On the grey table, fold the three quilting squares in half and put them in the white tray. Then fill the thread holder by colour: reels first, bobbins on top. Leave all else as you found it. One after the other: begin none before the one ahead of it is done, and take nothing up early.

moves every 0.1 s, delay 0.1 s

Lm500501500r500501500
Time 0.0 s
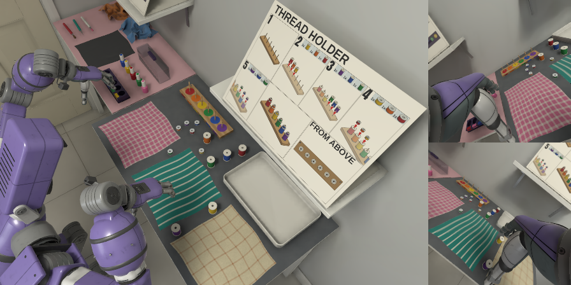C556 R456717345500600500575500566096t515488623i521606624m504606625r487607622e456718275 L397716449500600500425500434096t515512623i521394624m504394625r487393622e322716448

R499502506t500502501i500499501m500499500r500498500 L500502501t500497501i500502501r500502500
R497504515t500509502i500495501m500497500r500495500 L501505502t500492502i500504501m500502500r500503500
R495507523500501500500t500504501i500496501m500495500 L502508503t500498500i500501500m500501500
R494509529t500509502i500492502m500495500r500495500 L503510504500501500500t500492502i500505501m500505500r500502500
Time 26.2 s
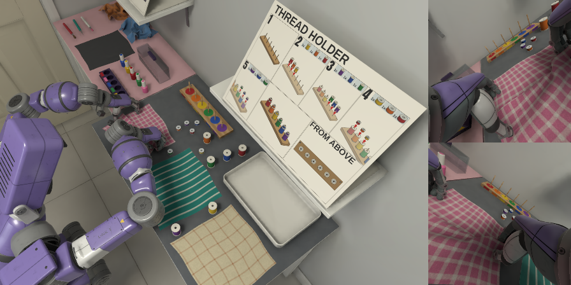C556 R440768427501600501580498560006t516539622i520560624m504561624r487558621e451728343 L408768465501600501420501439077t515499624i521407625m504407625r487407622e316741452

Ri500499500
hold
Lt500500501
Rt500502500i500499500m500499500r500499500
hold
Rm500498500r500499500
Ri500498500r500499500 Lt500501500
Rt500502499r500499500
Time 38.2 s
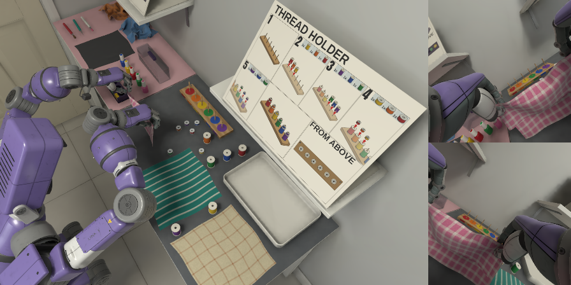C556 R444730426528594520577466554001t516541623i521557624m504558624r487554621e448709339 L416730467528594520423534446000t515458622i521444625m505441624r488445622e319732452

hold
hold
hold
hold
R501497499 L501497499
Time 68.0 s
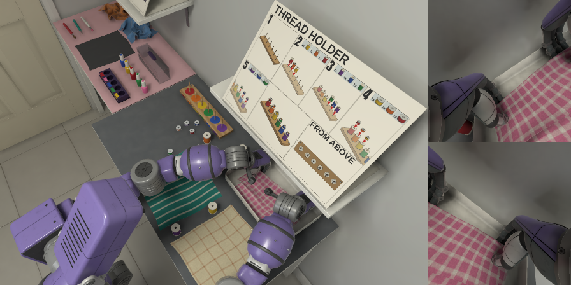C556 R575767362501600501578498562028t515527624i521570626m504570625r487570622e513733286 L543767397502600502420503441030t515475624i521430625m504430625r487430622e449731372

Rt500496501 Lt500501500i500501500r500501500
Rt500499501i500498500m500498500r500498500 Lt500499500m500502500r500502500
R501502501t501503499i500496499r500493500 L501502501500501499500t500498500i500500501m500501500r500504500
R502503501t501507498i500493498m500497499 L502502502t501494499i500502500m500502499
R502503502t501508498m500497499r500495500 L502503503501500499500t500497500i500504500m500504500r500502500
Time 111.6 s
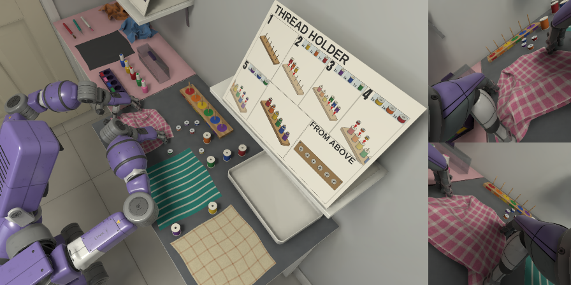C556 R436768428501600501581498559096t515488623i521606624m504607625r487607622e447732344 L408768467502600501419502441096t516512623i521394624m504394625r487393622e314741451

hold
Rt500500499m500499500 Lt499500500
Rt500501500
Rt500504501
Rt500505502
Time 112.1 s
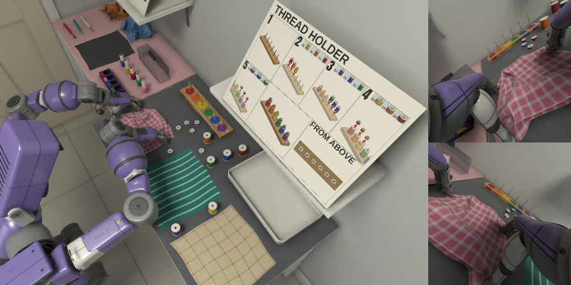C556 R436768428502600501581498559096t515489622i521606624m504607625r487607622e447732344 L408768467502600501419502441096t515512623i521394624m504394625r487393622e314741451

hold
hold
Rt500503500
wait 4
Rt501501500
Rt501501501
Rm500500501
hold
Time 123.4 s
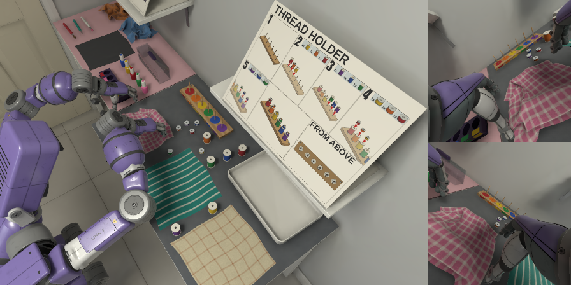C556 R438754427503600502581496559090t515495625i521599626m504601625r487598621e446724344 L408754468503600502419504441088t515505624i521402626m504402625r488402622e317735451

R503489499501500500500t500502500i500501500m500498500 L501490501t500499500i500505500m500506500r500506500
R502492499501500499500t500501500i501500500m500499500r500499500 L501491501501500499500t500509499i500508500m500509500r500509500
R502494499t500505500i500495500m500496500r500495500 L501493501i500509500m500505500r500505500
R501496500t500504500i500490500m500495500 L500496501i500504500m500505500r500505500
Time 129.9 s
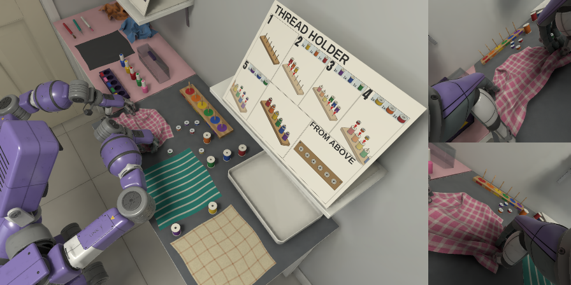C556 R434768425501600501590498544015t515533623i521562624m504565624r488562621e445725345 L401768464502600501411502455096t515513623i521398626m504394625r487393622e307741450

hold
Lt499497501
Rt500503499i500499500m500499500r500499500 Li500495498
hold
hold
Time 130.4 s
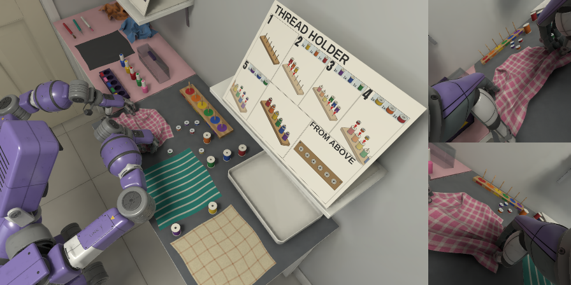C556 R434768425501600501590498544011t515536622i521560624m504564624r488560621e445725345 L401768464502600501411502455096t515512623i521398625m504394625r487393622e307741450

Li500496499
Rm500499500
L500499501t500497501i500501500m500501500r500505500
R500500500i500499500r500499500 L500497501t500493502i500505501m500502500r500507500
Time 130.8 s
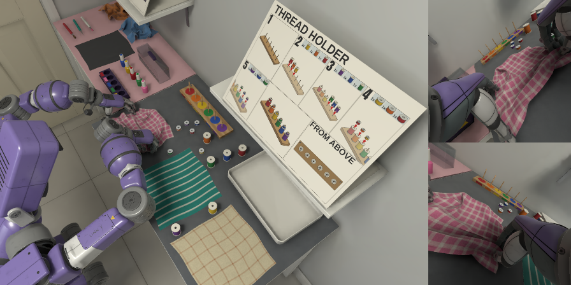C556 R434768425502600501590498544011t515536622i521560624m504563625r488560621e445725345 L401768464502600501411502455096t515512623i521395624m504394625r487393622e307741450

L501494500t500490503i500506502m500504501r500506500
R500499500 L501493500t500490502i500506501m500505500r500505500
Rt500502500m500499500 L500494500i500505501m500504500r500504500
L499496500t500504499i500499499m500501500r500499500
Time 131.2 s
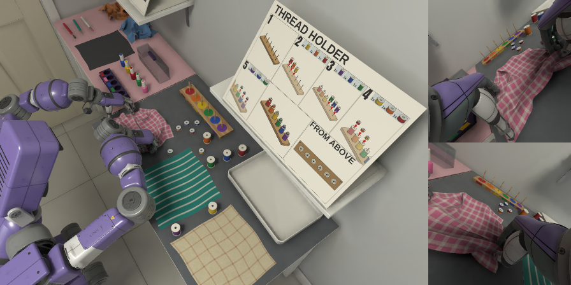C556 R434768425501600501590498544008t515537622i521559624m504562624r488559621e445725345 L402766464502600501411502455086t515502626i521403627m504398626r487402622e307741450

R500499500i500499500 L499497499500499500500t500503499i500500499m500505500r500501500
Rt500501500m500499500r500499500 L499498499
Rt500501500i500499500 L499498498500498500500t499495499i500503500r500505500
Rt500501500i500499500m500499500r500499500 L498498498500498500500t500498499i500504500m500505500r500504500
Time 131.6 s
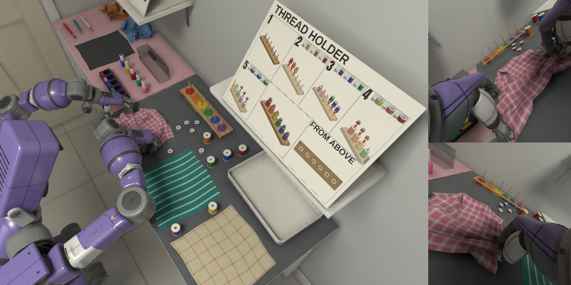C556 R434767425501600501590498544006t515539622i520558624m504561624r488558621e444724345 L401765464502600501411502454084t515503625i521404626m504403625r487403622e307740450

Rt500495502i501502501m500499501r500498500 L498498498500498500500t500497500i500504500m500505500r500505500
Rt499498502i501499501m500497501r500496500 L498499498500498500500t500497500i500504500m500505500r500505500
Ri500498501m500496501r500496500 L497499498500497500500t500496500i500504500m500505500r500505500
Rt500503501i500496500m500495500r500495500 L497499497500497500500i500504500m500505500r500505500
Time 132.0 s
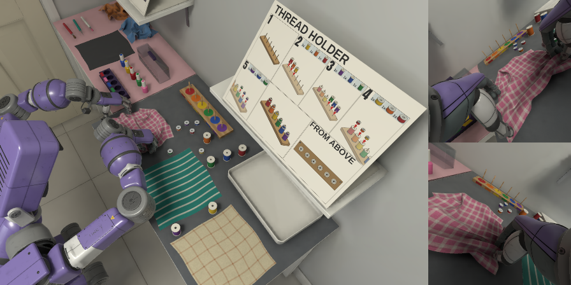C556 R434767425501600501590498544008t515536624i521558625m504559626r488555621e444724345 L400764463502600501413502451074t515498625i521409626m504409625r487410622e307740450

Rt500504500i500495500m500494499r500495500 L497499497500497500500t500493500i500504500m500505500r500505500
Rt500505500i500495500m500494499r500495500 L497499497t500496500i500504500m500505500r500505500
Rt500505500i500495500m500495500r500496500 L497499498499498501500t500492500i500504500m500505500r500505500
Rt500506500i500494499m500496500 L498499498499497501500t500497500i500504500m500505500r500505500
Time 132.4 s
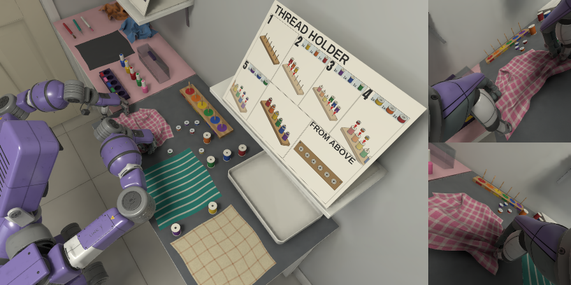C556 R434767425501600501590498544000t515539625i521554626m504553625r488549622e444724345 L399764462502600501415502447062t515492625i521414626m504416625r487416622e306740450

Rt500508499i500493498m500495500 L498499498t500497500i500504500m500505500r500505500
Rt500506498i499496499m500498499 L498499498500499500500t500497500i500504500m500504500
Rt501511496i499493498m500496498 L499500499500499500500i500505500m500503500r500502500
Rt501514495i499492497m500496497 L500500499500499500500t500496500
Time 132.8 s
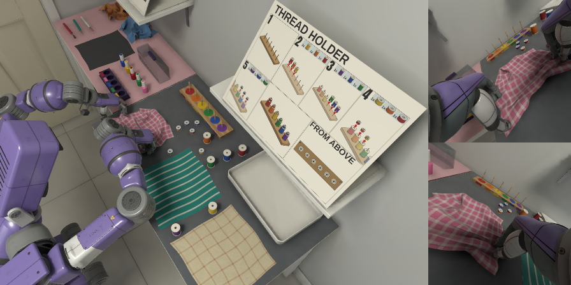C556 R434767425501600501590498544000t514539626i522552626m504552626r488547622e444724345 L398763461501600500417501445052t515488625i521419626m504421625r487422622e306739450

Ri499492497 L500501499500499500500t500499500i500501500r500502500
Rm500496498 L499502500t500495499i500503499m500502499r500502500e499498500
L499505501t500498500i500501500m500501500r500500499e496497499
L500506500t500497500i500502500m500501500r500504500e497499499
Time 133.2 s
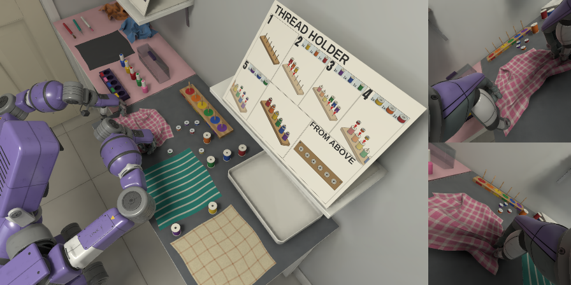C556 R434767425501600501590498544000t514539625i522552626m504552626r488547622e445725345 L398764461501600501417501444045t515484624i521423625m504423625r488423622e305739450

L500508500t500501500i500499500m500499500r500499500e498502500
L500510500
L501507500t500501500
L500504500
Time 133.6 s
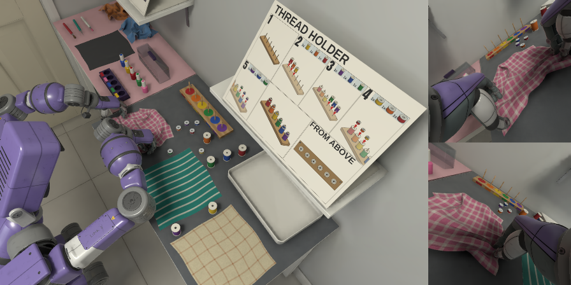C556 R434767425501600501590498544000t514539625i521552626m504552626r488547622e445725345 L398767461501600501417501444046t515484624i521423625m504423625r487423621e304740450

L500504500
L500502500
Lt500499500r500501500
Li500501500m500501500
Lt500498500i500502500m500502500r500502500
L501502500t500496500m500501500r500504500
L502502501t500491499i500504500m500501500r500504500
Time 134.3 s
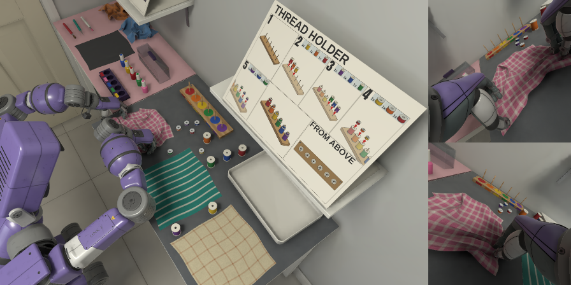C556 R434767425501600501590498544000t514539625i521552626m504552626r488547622e445725345 L398768461501600500417501444045t515483624i521423625m504423625r488424621e304740450

Lt501490499i500504500m500502500r500503500
L502502502t501490499r500502500
L503502502t501491499i500503500m500503500r500503500
L503501502t500492499i500503500m500503500r500503500
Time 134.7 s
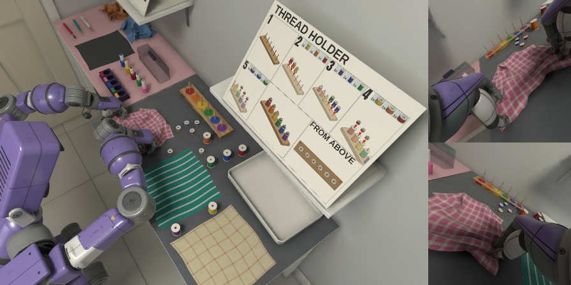C556 R434767425501600501590498544000t514539625i521552626m504552626r488547622e445725345 L398768461501600500417501444037t515478624i521428625m504425625r488428621e305740450

L503501502i500503500m500503500r500503500
L503501502t500494499i500503499m500503500r500503500
L503501502t500495499i500503499m500503499r500503500
L503501502m500502500r500503500
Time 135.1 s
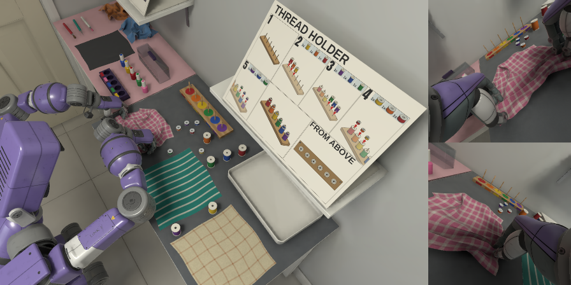C556 R434767425501600501590498544000t514539625i521552626m504552626r488547622e445725345 L400768462501600500417501444026t515471623i521432625m504429625r488432621e306740450

L503501502i500502500
L503500502t500497500m500501500r500502500
L503500502m500501500
L503500502t500497500i500501500m500501500r500502500
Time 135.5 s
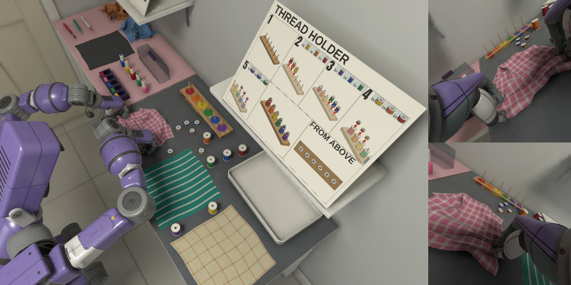C556 R434767425501600501590498544000t514539625i521552626m504552626r488547622e445725345 L401768463501600500417501444020t515469623i521435624m504432624r488435621e307740450

L503501502t500497499i500502500m500502500
L503501502r500502500
Lt500497499i500502500m500502500
L501500501
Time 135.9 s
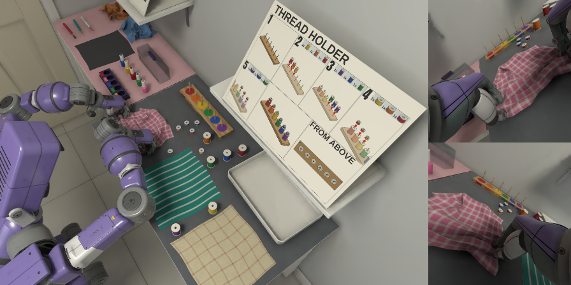C556 R434767425501600501590498544000t514539625i521552626m504552626r488547622e445725345 L402768463501600500417501444016t515466622i521437624m504434624r488437621e308740451

Lr500501500
Lt500498500m500501500
Li500501500r500501500
Lr500501500
Lt500498500m500501500r500501500
Li500501500r500501500
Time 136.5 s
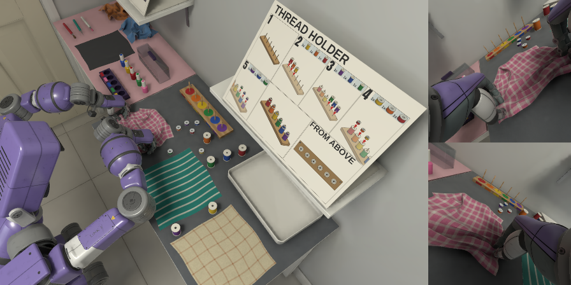C556 R434767425501600501590498544000t514539625i521552626m504552626r488547622e445725345 L402768464501600501417501444011t516463622i521439624m504436624r488439621e308740451

Lr500501500
Li500501500m500501500r500501500
Lt500498500i500501500r500501500
Li500501500m500501500r500501500
Li500501500m500501500r500501500
Li500502500m500502500r500501500
Rt502513496 Lt500496499i500503500m500502500r500502500
R500498500t502509497i499496498m500498498r499502500 Lt500494498i500504499m500503500
R500496500t502504498i499499499m500500499r499505500 L500501500t500494498i500504499
R500494500t501496499i500509500m500506499r500508500 L499501499t501494498m500502499r500501500
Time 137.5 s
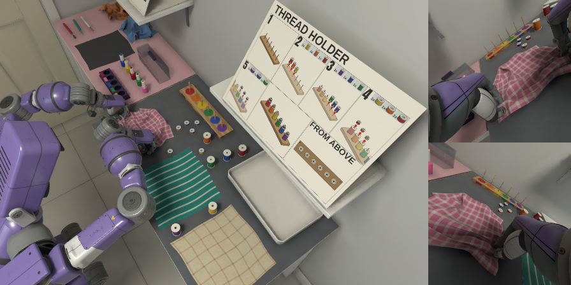C556 R434767425501600501590498544000t514539625i521552626m504552626r488548622e445725345 L402768464501600501417501444004t516460622i521442624m504440624r488442621e308740451

R500493500t502500500i500502500m501502500r500506500 L498501499501500499500
R500494500t501494500i500507499m501507500r500509500 L498501499t500499500i500502500m500501500r500499500
R500495500t500497500i500502499m500503500r500505500 L498501498500500500500t499507502i500497500m500497501r500494500
R500497501t500493500i500506500m500507500r500507500 L498501498t499512502i500494500m500495501r500492500
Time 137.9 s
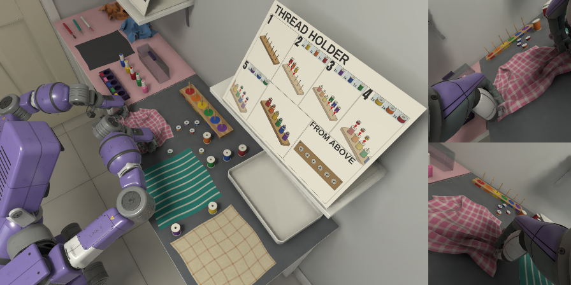C556 R434765425501600501590498544004t515538625i521557626m504556625r487557621e444723345 L402768463502600502417503444003t516459622i521441625m504440624r488443621e307741450

R500498501500499500500t500497500i500502500m500502500r500502500 L497501498i500495501m500496501r500494500
R500499501500498500500t500493500i500507500m500507500r500506500 L497501498t500512501i500492501m500493501r500493500
R501499501500497500500t500498500i500502500m500502500r500502500 L497501498i500496500m499495500r500497500
R501499501500496500500t500493500i500507500m500507500r500507500 L497502498t500512501i501491500m499491500r500494500
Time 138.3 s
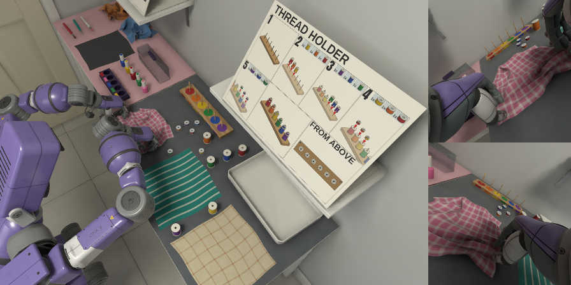C556 R434764425501600501589498545016t515531625i521562625m504562625r487563621e444723345 L400768463502600501417502444019t515470624i521436625m504435625r488434621e306740450

R501499501500496500500t500497500i500502500m500502500r500503500 L497502498t500509501i501495500m500495500r500498500
R501499501500496500500t500493500i500507500m500507500r500507500 L496501498t500515501i500493500m500494500r500493500
R502500502500496500500t500498500i500502500m500502500r500502500 L496502498i500498500m500498500r500496500
R502500502500495500500t500493500i500507500m500507500r500506500 L496502498t500517500i500495500m500495500r500493500
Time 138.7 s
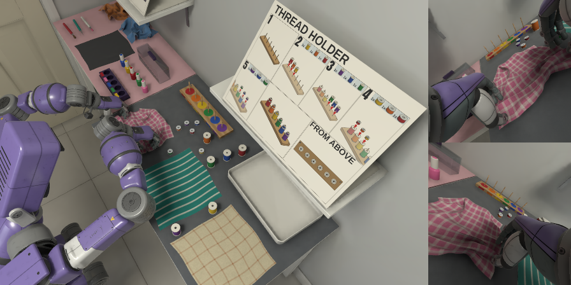C556 R434763426501600501586498550028t515526625i521568625m504568625r487569622e445723344 L399768462502600501417502444034t515476624i521427625m504427625r488429621e305740450

R501500502500495500500t500498500i500502500m500502500r500502500 L497502497i500497500m500497500r500497500
R500499501500495500500t500493500i500507500m500507500r500507500 L496502497t501516500i500494500m500494500r500494500
R501499501500496500500t500498500i500502500m500502500r500502500 L496502498i500497500m500497500r500496500
R501500501500497500500t500493500i500507500m500507500r500507500 L496502498t501513499i500495500m500495500r500494500
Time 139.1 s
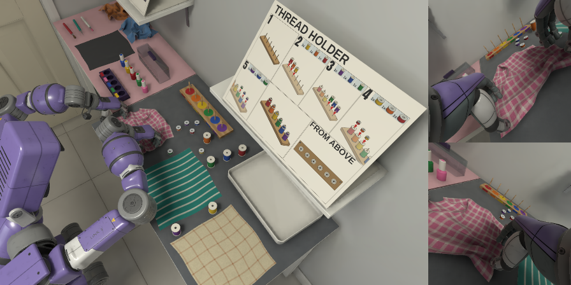C556 R435763426501600501583498556039t515520625i521574625m504574625r487574622e446723343 L398768461502600501417502444051t515488624i521422625m504422625r488422621e304740450

R501500501500497500500t500498500i500502500m500502500r500502500 L497502498i500495500m500496500r500495500
Rt500493500i500507500m500506500r500507500 L497502498t500510499i500495500m500495500r500495500
R500500500500499500500t500493500i500506500m500506500r500506500 L497502498t500509500i500495500m500495500r500496500
R500502500 L497502498m500496500r500497500
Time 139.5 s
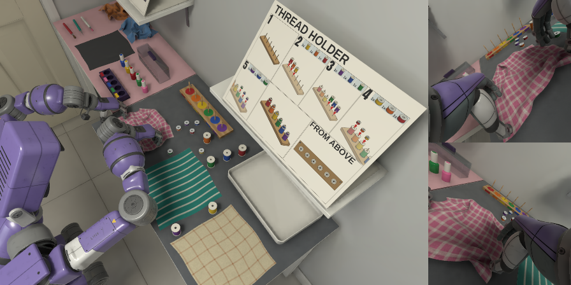C556 R435763427501600501580498560050t515515625i521579625m504580625r487580622e446723342 L397768460502600501417502444065t515496623i521416625m504417625r488415621e303740449

R500504501 L497502498i500497500m500497500r500497500
R500506501
R500508500 L498502499t500498501i500503500m500502500r500504500
R500509500 Lt500491501i499506500m500504500r500507500
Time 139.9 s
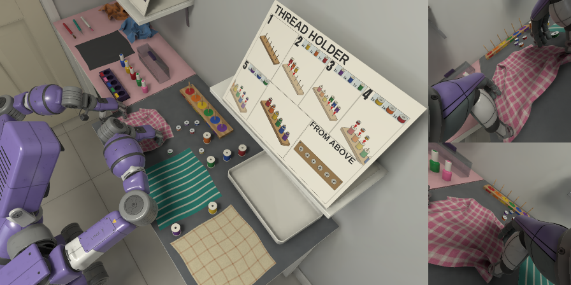C556 R435764427501600501580498560060t514509625i521584625m504585625r487585622e447724342 L396768460502600501417502444072t515499624i521412625m504413625r487412621e302740449

R500509500 Lt500488501i499508500
R500507500 Lt500490500i500505500m500503500r500504500
R500505500 Lt500492500i500502500r500503500
Lt500494500r500503500
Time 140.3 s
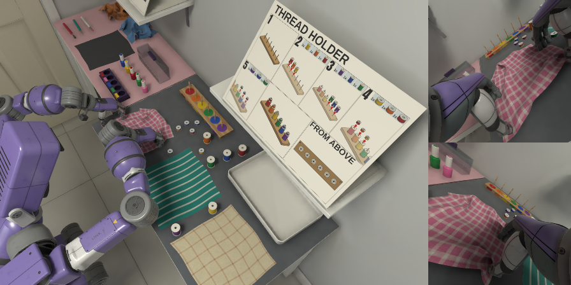C556 R435768427502600501580498560061t514509625i521584625m504585625r487585622e447726342 L395768459501600501417502444062t515495625i521420625m504417625r488419621e302740449

Rt501499500i500501500m500501500r500501500 Lt500496500m500502500r500503500
Lt500497500m500501500r500503500
Rt501497500i500503500m500503500r500503500
R499503499t501497500 Lt500497500i500499500
R498503499t501495500i500503500r500503500
R497503498t501492500i500503500m500503500r500503500 Lt500497500
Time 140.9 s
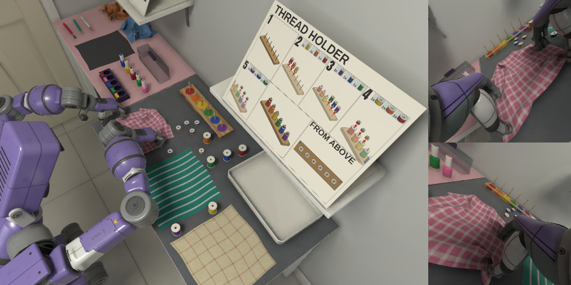C556 R435768426501600501580498560063t515509624i521587625m504587625r487587622e447726342 L396768459501600501417502444060t515495625i521420625m504418625r488423622e302740449

R496503498i500502500m500502500
R496503498t501486499i500505500m500506500r500505500 L500502500t500498500
R495503498t500489499i500501500m500502500r500501500
R495503497t500483498i500506500m500506500r500506500
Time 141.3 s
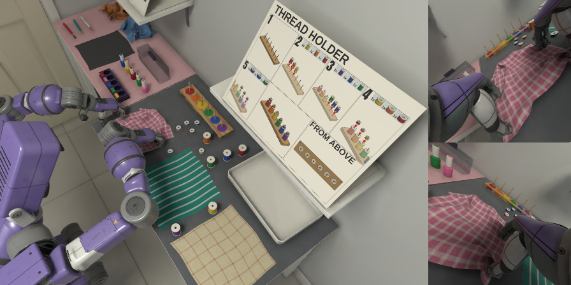C556 R434768426501600501580498560069t515506625i521591625m504591625r487591622e447726342 L396768459501600501417502444061t515495624i521419625m504418625r488423622e302740449

R495503497t500487498i500503500m500502500r501503500 Lt500498500r500501500
R496503497501500499500t500483497i500507500m500507500r501508500
R496502497t500491498i500503500m500503500r500503500
R497501498t501491497i500506500m500508500r500507500
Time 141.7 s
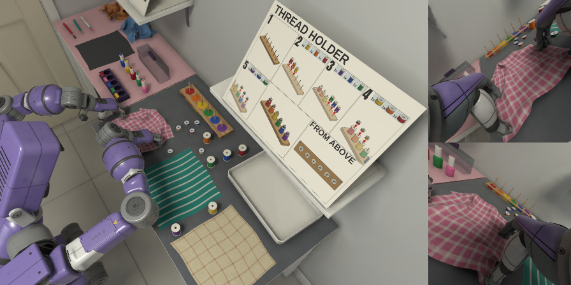C556 R433768425502600502580497560091t515490623i521596625m504597625r488597622e447726342 L395768459501600501417502444061t515495624i521419625m504418625r488424622e302740449

R497501498t501497499i500503500m500505500r500503500 Lm500501500
Rt500498500i500505499m500509500r500506500
R499501499t499506503i500501500m500505500r500501500
Rt499505502i500503499m500507500r500503500
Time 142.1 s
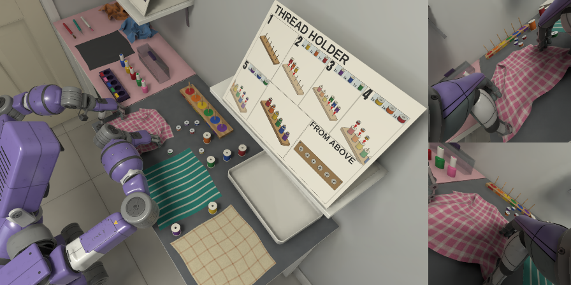C556 R431768424502600502580497560096t516483621i522603625m504604625r488603622e448726342 L395768459501600501417502444060t515494624i521419625m504419625r488424622e302740449

R500501500r500502500
R500501500
Rm501502500
Rt500502501m501501500
Rm501500500
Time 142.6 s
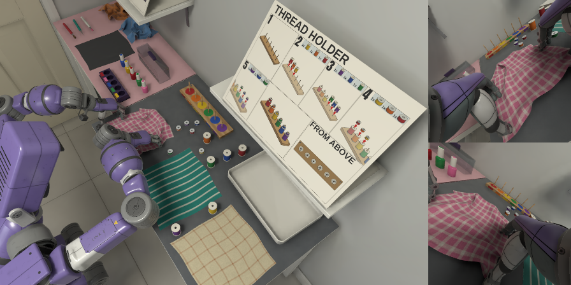C556 R431768423502600502580497560096t515487623i521604625m504610625r487607622e448726341 L395768459501600501417502444060t515495624i521419625m504419625r488424622e302740449

Rm500499500
Rm500498500
Rm500497500
Rt500502501
Rm500497500
Rm500497500
hold
Rt500503501m500498500
R500500500 L500501501
R500498500 L500499501
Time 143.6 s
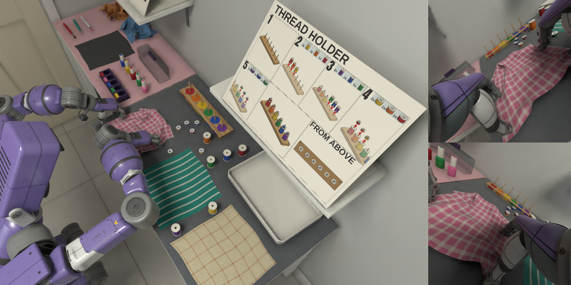C556 R431768423502600502580497560096t515487623i521604625m504606625r487607622e448726341 L395768459501600501417502444060t515495624i521419625m504419625r488424622e302740449

R500495501 L501496501
R500493501t500501500 L501493500t500498500
R500492500t500499499m500501500 L501492500t499500500i500494500m500494500r500489500
R502493501500500499500t500498499 L501494501501500499500t500503500i500492500m500492500r500486500
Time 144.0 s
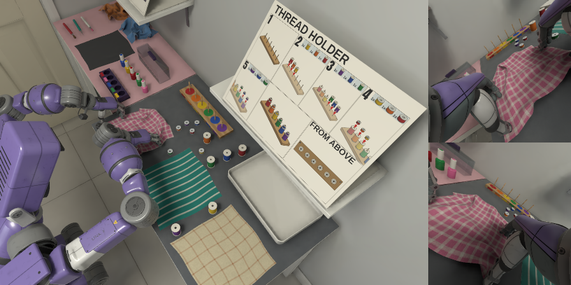C556 R431766424502600502580497560096t515490624i521604625m504605625r487607622e447725342 L396766459502600501417502444059t515493624i521419625m504419625r488424622e302740449

R504495503501500498500m500500501 L503495502501500498500t500501500i500496500m500496500r500491500
R505496505502500497500t500499500 L505496503502500497500t500503500i500495500m500495500r500494500
R507496505502501497500t500500501i500501499m500499500r500499500 L507496503502499497500i500497500m500497500r500497500
R508496506503501497500 L508496504503499496500t500504500i500496500m500495500r500496500
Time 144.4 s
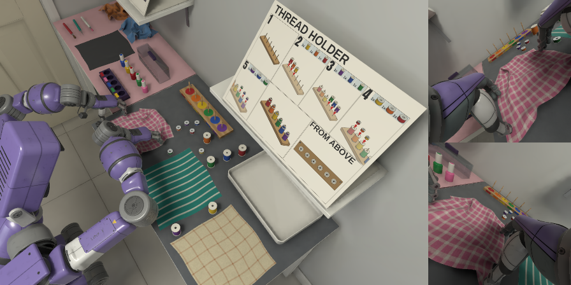C556 R433764425505600504580494560096t515488623i521604625m504606626r487607622e447724342 L397764460505600503417506444069t515495624i521411625m504411625r488410622e303740449

R509497507503501496500t500502501i500501500m500499500r500499500 L508496505503499496500m500498500
R509497507503502496500 L507498504503500496500t500503500i500497500m500497500r500497500
R508497507503502496500 L507498504503500496500t500503500i500497500m500497500r500497500
R506498505 L505499503502500497500
